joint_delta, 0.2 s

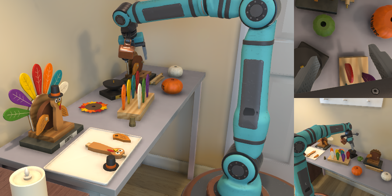R joints 12 -3 104 -23 80 -114, 597 -201 187, -9 -38 -92, -95 -24 19, 84. Base. Camera 109 1137 556, 28 -88 -37, -95 -31 2

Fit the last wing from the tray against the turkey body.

R491460527640546400500 B500500500
